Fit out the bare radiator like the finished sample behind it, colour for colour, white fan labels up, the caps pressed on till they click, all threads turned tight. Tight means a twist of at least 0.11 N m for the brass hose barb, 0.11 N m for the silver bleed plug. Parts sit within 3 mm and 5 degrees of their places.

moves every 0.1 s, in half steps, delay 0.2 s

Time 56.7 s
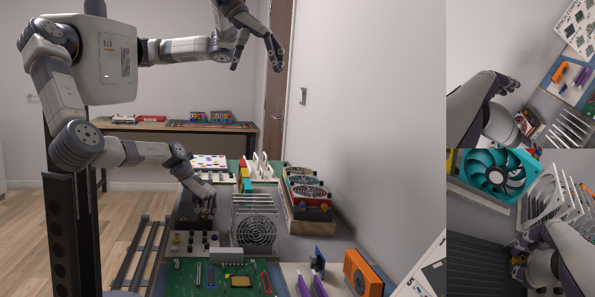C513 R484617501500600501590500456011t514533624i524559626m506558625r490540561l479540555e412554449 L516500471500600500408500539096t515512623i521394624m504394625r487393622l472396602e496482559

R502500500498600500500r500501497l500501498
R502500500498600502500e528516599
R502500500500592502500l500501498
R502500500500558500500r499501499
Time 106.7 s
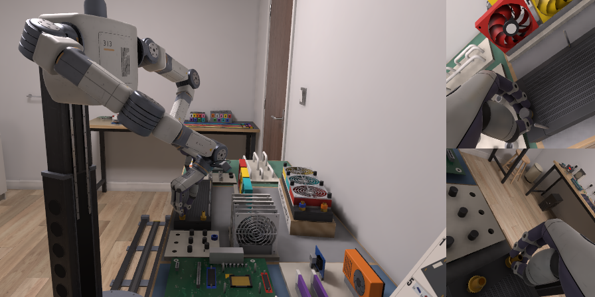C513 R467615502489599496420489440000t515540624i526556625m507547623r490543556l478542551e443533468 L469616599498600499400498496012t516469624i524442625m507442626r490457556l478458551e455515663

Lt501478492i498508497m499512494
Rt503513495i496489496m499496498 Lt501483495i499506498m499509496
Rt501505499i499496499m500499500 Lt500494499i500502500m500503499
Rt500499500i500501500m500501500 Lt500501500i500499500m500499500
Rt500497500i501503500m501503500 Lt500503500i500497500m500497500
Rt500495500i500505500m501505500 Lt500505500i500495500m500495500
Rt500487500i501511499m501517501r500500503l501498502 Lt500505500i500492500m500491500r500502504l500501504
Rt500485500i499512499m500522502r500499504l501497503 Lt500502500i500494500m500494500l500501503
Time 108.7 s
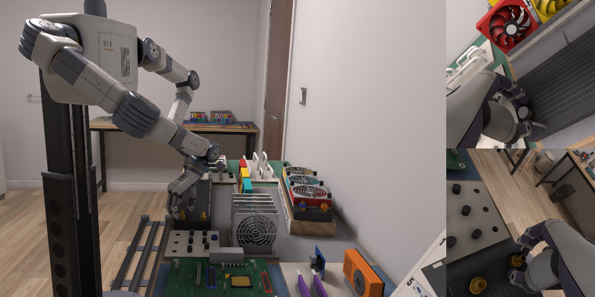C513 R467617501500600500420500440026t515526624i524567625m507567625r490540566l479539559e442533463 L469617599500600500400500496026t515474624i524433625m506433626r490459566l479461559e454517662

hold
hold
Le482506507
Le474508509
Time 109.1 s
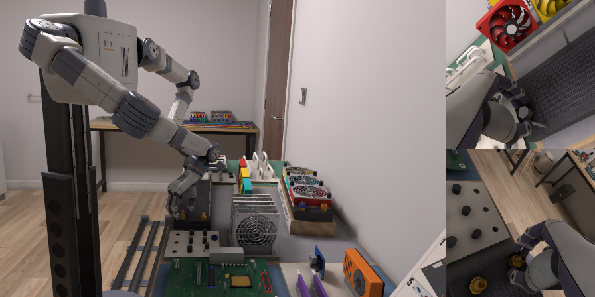C513 R467617501500600500420500440026t515526624i524567625m507567625r490540566l479539559e442533463 L469617599500600500400500496026t515474624i524433625m506433626r490459566l479461560e454517662

Le476508507
Le478506507
Le478508505
hold
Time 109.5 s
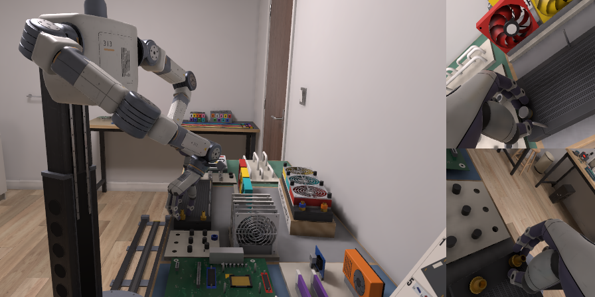C513 R467617501500600500420500440026t515526624i524567625m507567625r490540566l479539559e442533463 L469617599500600500400500496026t515474624i524433625m506433626r490459566l479461560e449518664

hold
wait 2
Rt500505500i500497501m500494500 Lt500495500i500504500m500506500
hold
Rt500505500i500495500m500494500 Lt500495500i500505500m500506500
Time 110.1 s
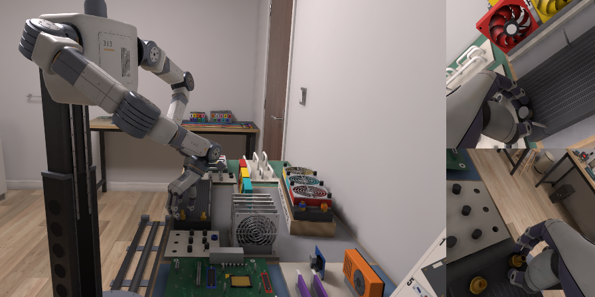C513 R467617501500600500420500440025t515527624i524567625m507567626r490540566l479539559e442533463 L469617599500600500400500496025t515473624i524433625m506433626r490459566l479461560e448519665

Rt500504500i500493500m500494500 Lt500495500i500505500m500506500
Rt500504500m500499500 Lt499500500i500505500m500501499
Rt500499500 Lt500498499i499501500m500503499
Rt501508497i499497498m499494497 Lt501489496i499504498m500506497r500500499l500499498
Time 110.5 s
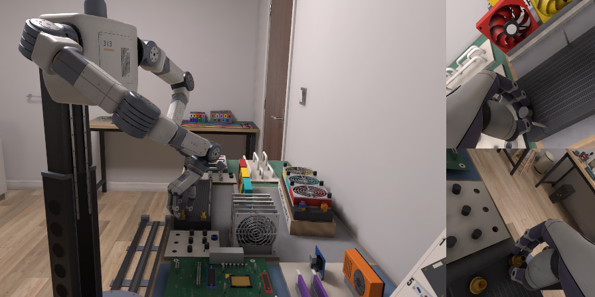C513 R467617501500600500420500440014t515531625i524561626m507561627r490540566l479539559e442533463 L469617599500600500400500496015t515469625i524439626m506440626r490459566l479461560e448518665

Rt502515495i498494497m499490496r500500497l501500498 Lt501483494i498506497m499509496r500500497l501500497
Rt502516495i498493497 Lt501484495l501500497
Rr500500497l501500497 Li499506498r500500497l501499497
Rr500500497 L500500502t501486496r500500497l501500497
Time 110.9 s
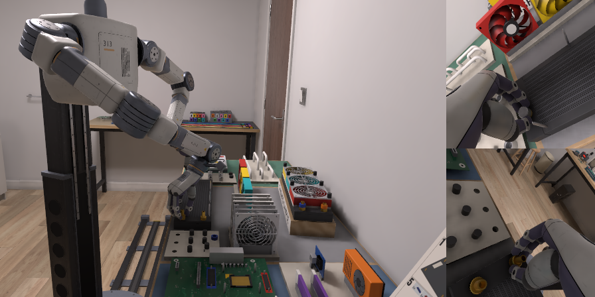C513 R467617501500600500420500440012t515533624i524560625m506560626r490540564l479539558e442533463 L469617599500600500400500496012t515467624i523440625m506440625r490459563l479461557e448519665

Rr500500497l501500497 Lr500500497l500500498
Rt501514496r500500497 Lr500500497l500500498
hold
Rr500501497l500500498 Li499507498r500499497l500499498
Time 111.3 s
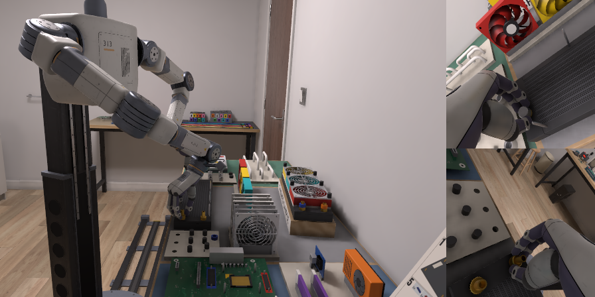C513 R467617501500600500420500440012t515533624i524560625m506560626r490540560l480539554e442533463 L469617599500600500400500496012t515467624i524440625m506440625r490460559l479460554e448518665

R500502500 L500502502
R500504500500516500500 L500504502500514500500
R500504500500556500500r499501499l500501499 L500504500500550500500t500485495r499499499l500499499
R500504500500592500500t502516494i499492497m500491496r499501499 L502502500502582500500t500483494i498508497m500509496
R500504498502606500500t502518494i498491497m500490496 L502502502500596500500t501481493i498509497m500510496r499499499l500499499
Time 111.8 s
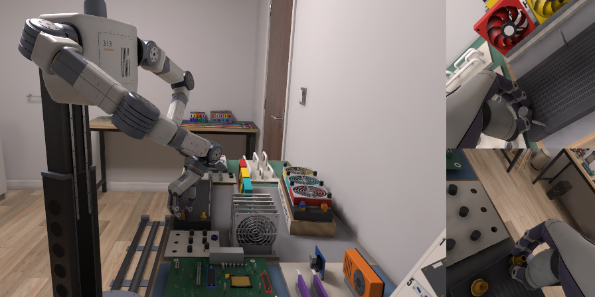C513 R467617501500600500411500455012t515533624i524560625m506560626r490541557l479539552e440534462 L469617599500600500401500512012t516467624i524440625m506441625r490459557l479459552e448515666

R500504498502610500500t502520493i498490497m499489495r500501499l500501499e462520452 L500502502500598500500t501479493r500499499
R500504498500610500500 L500502502500598500500i498509497
R500502498500600500500r500501499l500501499 L500502500500588502500t500480493
R500502500502584500500r500501499l500501500 L500502502500570502500
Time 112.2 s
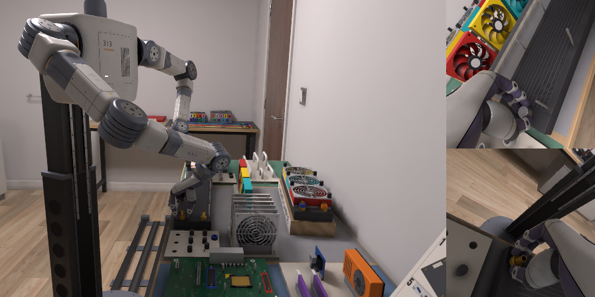C513 R467617501500600499405500531011t514533624i524560625m506559625r490542556l478541551e433539453 L469617599501600500432500573011t516466624i524440625m506441625r490457556l478458551e451503668

R500502500502570500500 L500502500500554500500
R500502500500564500500e456510460 L500502500500546500500
R500502500500568500500 L500504500500544502500e488512507
R500502500500572500500 L500502500500542502500
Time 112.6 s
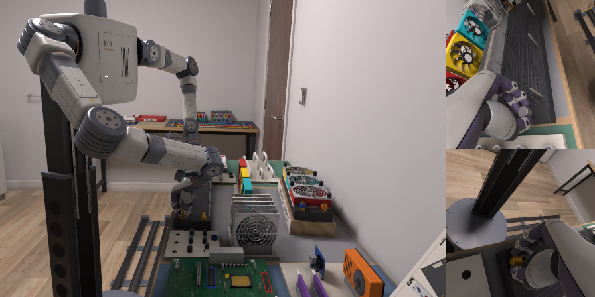C513 R467617501500600500435500576011t514533624i524560625m506559625r490543556l478542551e423542443 L469617599501600500469500595011t516466624i524440625m506441625r490457556l478458551e452501668

R500502498502576498500 L500502502500544500500
R500504498500586498500 L500504500500560500500e492526498
R500504498500600500500 L500502500500578500500
R498504500500606500500 L500502502500558502500
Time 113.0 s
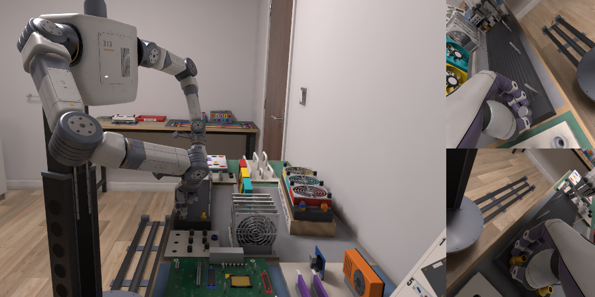C513 R467617501500600500486500599011t514533624i524560625m506559625r490543556l478542551e409544435 L469617599501600500505500600011t516466624i524440625m506441625r490457556l478458551e450505668

R498504500502604498500e396546500 L500502502500524502500
R498504500500602498500e389564531
R498502500500600500500
R500504500500602500500e407566574
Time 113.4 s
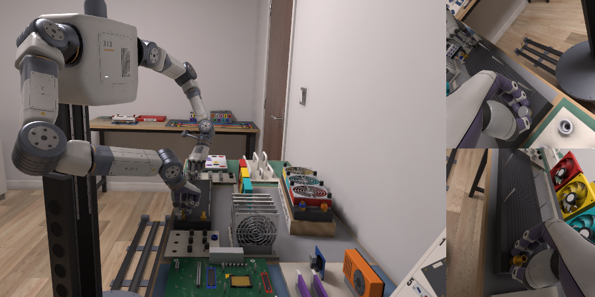C513 R466617501500600500558500582011t514533624i524560625m506559625r490543556l478542551e389553434 L469617599500600500530500595011t515466624i524440625m506440626r490457556l478458551e450509667

R500504500498604498500
R498504500498610498500
R500504500498610500500
R498504498498612500500e470542643
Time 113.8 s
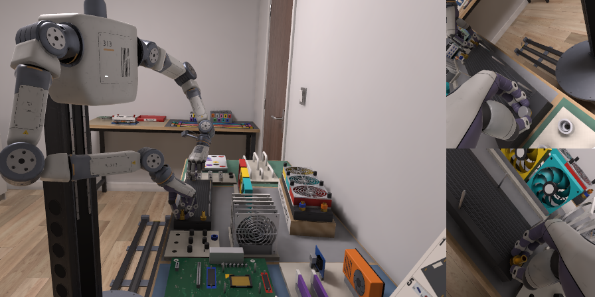C513 R466617501500600501598500520011t514533624i524559625m506559625r490543556l478542551e371567454 L469617599500600500530500595011t515466624i524440625m506440626r490457556l478458551e450509667

R498504498498608500500e507524608
R498504498498580500500e521512563
R498502498498538500500
hold
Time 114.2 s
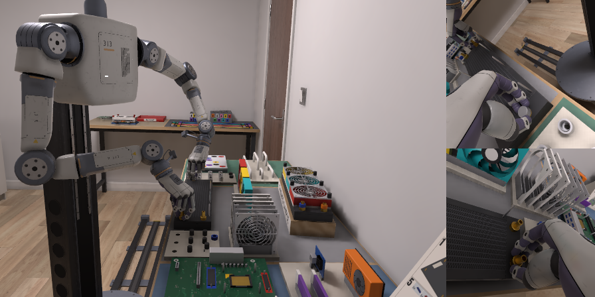C513 R467617501500600501586500450011t514533624i524560625m506559625r490543556l478542551e369573477 L469617599500600500530500595011t515466624i524439625m506440626r490457556l478458551e450509667

hold
R498502498498498502500t502515495i498493497m500493497 L500500500500498500500t500487496i499507498m500508497
R500500498498488502500t500504499i500498499m500498499 L500498500500486500500t500496499i500502499m500502499
R500500498500450500500t500499500i500501500m500501500e499488430 L500498500500450500500t500501500i500499500m500499500
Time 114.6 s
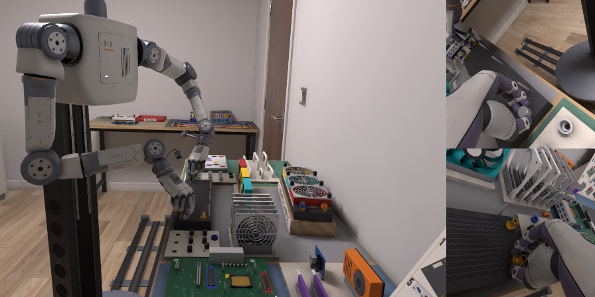C513 R467617501500600500584500446011t514533624i524560625m506559625r490543556l478542551e370573478 L469617599500600500530500595011t515466624i524439625m506440626r490457556l478458551e450509667

R500500498500416500500t500497500i500503500m500503500 L498500500500418500500t500503500i500497500m500497500
R498498498500418500500t500496500i500505500m500505500 L498500500500424500500t500504500i499496500m500496500
R500498498502438500500 L500500498500446500500
R502500502502448500500m500502500e508482458 L502500500500458500500i500499500m500498500r500500501l500500501e516486495
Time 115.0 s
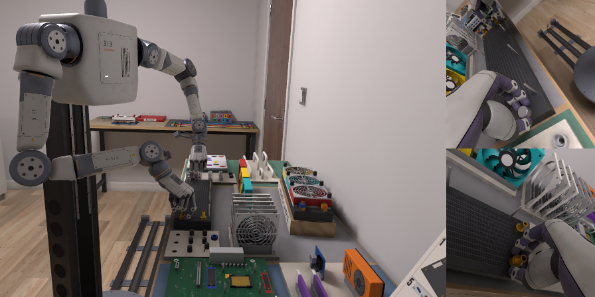C513 R466617501500600499600500490018t514530624i524564625m506563625r490543556l478542551e371569460 L469617599500600500485500599018t515469624i524436625m506436626r490457556l478458551e450503668

R502500502500448500500m500501500r500499502l500499501e527466429 L502500500500460498500t500501500r500500503l500502504
R500500502500432500500r500497503l500500503 L502500500500442498500t500501500m500499499r500501503l500501503
R500500498500408502500r500498506l500499503 L496500498500414500500i500499500r500502506l501502505
R500500498502402502500m501501500r500499504l501498506 L498500498502404500500l500500503e496526498
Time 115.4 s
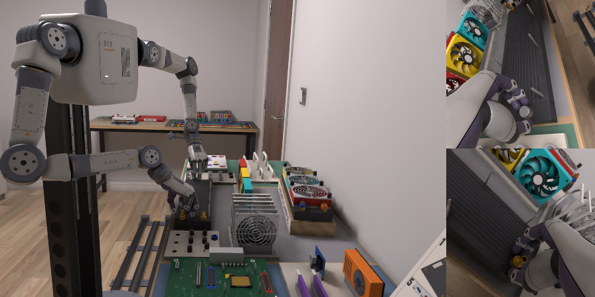C513 R466617501500600499594500533022t514528624i524566625m506565625r490541558l478541552e377561444 L469617599500600499451501587022t515471624i524435625m506434626r490458559l478460554e451502668

R502498494502404500500 L498500502502404500500m501500500r500500504l500500503
R502498498502424500500r500500502l500500503 L502500500500408500500r500500502
R504498498502460500500r500500502l500500502 L500502500500402500500r500500502l501500502
Rt501500500r500500502 L498500498500412500500
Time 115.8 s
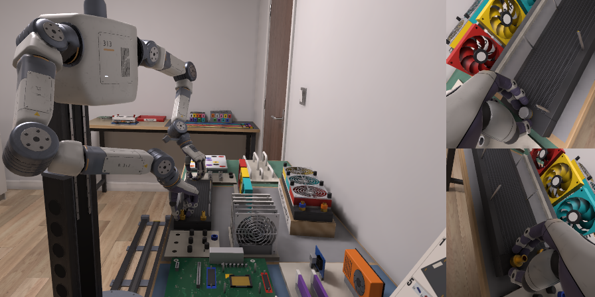C513 R467617500501600499554500584023t514528624i524566625m507566625r490540562l478539558e394547429 L469617599500600500406500535023t515471624i524434625m506434625r490459564l478460558e449510667

R498500500500498502500r500500502 L498500498502450498500r500500502
R498500500r500500502 L500500498502484498500l500501501
Rr500500502
hold
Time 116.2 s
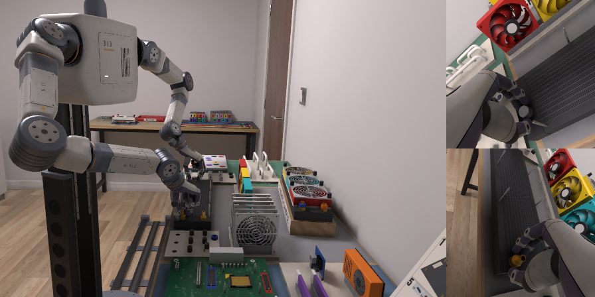C513 R466617500500600500549500587023t515528624i524566625m507566626r490540565l478539559e396546429 L469617599500600500400500495023t515471624i524434625m507434625r490459566l479460559e447519665

hold
Rt500503500i500497500m500496500 Lt500497500i500503500m500503500
Rt500505500i500495500m500494500 Lt500496500i500504500m500505500
L500500500t500496500i500504500
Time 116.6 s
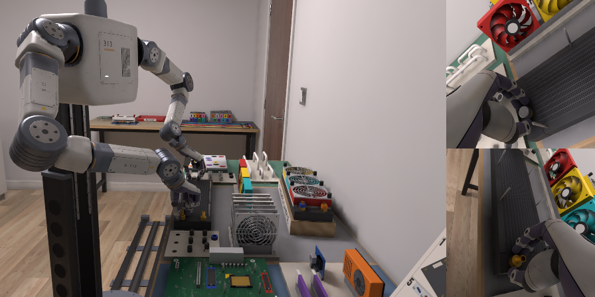C513 R466617501500600500549500587021t515529624i524565625m507565626r490540566l478539559e396546429 L469617599500600500400500495021t515471624i524435625m507435625r490459566l478461560e447519665

Rt500504500i500495500 Lt500496500i500505500m500505500
Rt500501500i499499500 Lt500501500i500505500m500505500
Rt501509497i499496498m499494497r500500498l501500499 Lt501498500i500501500m500501500
Rt501515495i498493497m499492496r500500497l501500497 Lt501489497i499504498m499503498r500500498l501500498
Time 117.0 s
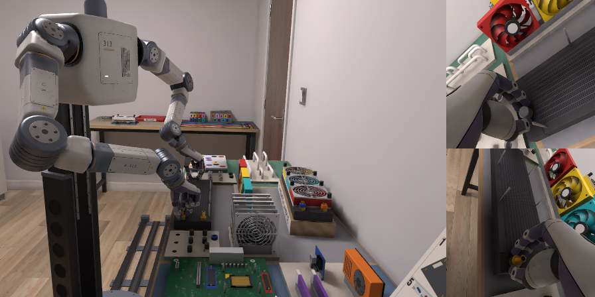C513 R467617501500600500549500587015t515532625i524561626m507562626r490540566l478539559e396546429 L469617599500600500400500495015t515469625i524439626m507440626r490459566l478461560e447519665

Rr500500497 Lt502481494i498507497m499507496r500500497
R500500500500502500500i499492498r500500497l501500497 L500500500500502500500t502479492i498510496m499509495r500500497l501500497
R500500502500532500500r500500497e461532518 L502500500500528500500r500500497
R500502502500568500500r500500497l500500498e424560539 L502500500500560500500i498511496m500509496r500500497l501500497
R498502502500592500500t502515495m500493498r500500497l500500498 L502498500500578500500t502480493r500500497
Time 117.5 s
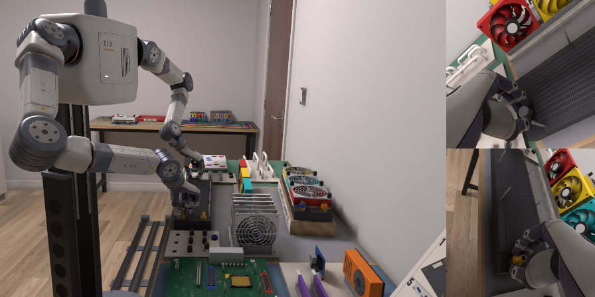C513 R467617500500600500552500586012t515533624i524561625m506560625r490540562l479539556e393548430 L469617599500600500400500498011t515466624i524439625m506441624r490460563l479461557e447518665

R498500502500604500500t503517494i498492497m500492497l500500498 L500498500500586500500m500508497r500500497l500500498
R500500500500608498500t503520492i498491496m500490496r500501498l500501498 L502500500498590500500r500500497l500500498
R500502500498610498500t503520493 L502500500498592502500
R500500500498608500500r500501498l500501499 L500500500500586502500r500499498l500499498
